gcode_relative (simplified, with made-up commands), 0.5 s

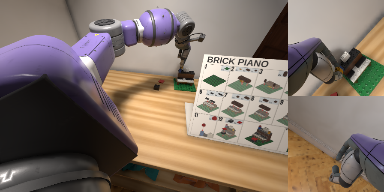R 454 -491 326, 0 0 -100, 76 -65 1, 7, tips 17 31 107, 18 63 108, 6 44 74, -10 40 66. L 647 467 137, -1 0 -100, -87 -49 1, 3, tips 15 -33 124, 17 -58 125, 6 -44 63, -10 -42 56. Base. Head 60 40. Camera 171 74 392, 38 66 -64, 87 -50 0

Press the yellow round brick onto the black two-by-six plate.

T1 G91 G1 X0.0 Y0.0 Z0.0 A0.0 B0.0 C0.0 S6.5
T2 G91 G1 X70.4 Y-30.1 Z-15.9 A0.0 B0.1 C-0.8 S0.0
